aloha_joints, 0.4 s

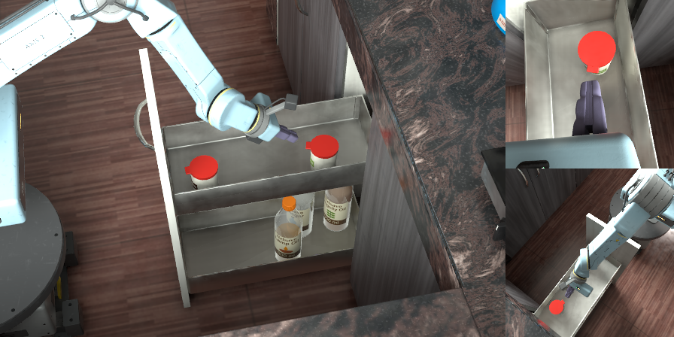R joints -13 62 -21 95 150 30 25, 746 -11 485, 75 -1 -66, 4 -100 5, 0. Torso joints 204. Camera 482 -1119 1869, 10 60 -80, 98 -19 -2
[-0.229, 1.077, -0.371, 1.662, 2.611, 0.532, 0.433, 0.00, 0.204]

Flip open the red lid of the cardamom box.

[-0.226, 1.167, -0.375, 1.587, 2.632, 0.546, 0.436, 0.00, 0.204]
